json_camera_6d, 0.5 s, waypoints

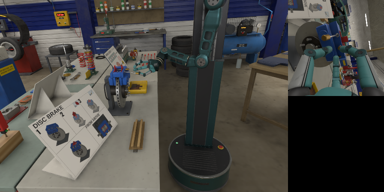R -54 -176 1187, -96 26 -14, -29 -89 34, 25, tips 0 -21 152, 18 10 152, -18 11 153. Base. Camera 656, -6 -89 -45
{"arm": {"position": [-0.054, -0.176, 1.187], "rotation": [0.039, -0.363, -0.931, -0.292, -0.895, 0.337], "gripper": 0.025, "thumb": [0.000, -0.021, 0.152], "index": [0.018, 0.010, 0.152], "middle": [-0.018, 0.011, 0.153]}, "base": [0.000, 0.000, 0.000]}

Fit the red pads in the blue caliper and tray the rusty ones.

{"arm": {"position": [-0.003, -0.146, 1.155], "rotation": [0.041, -0.491, -0.870, -0.110, -0.868, 0.485], "gripper": 0.026, "thumb": [0.000, -0.021, 0.152], "index": [0.018, 0.011, 0.152], "middle": [-0.019, 0.011, 0.153]}, "base": [0.000, 0.000, 0.000]}
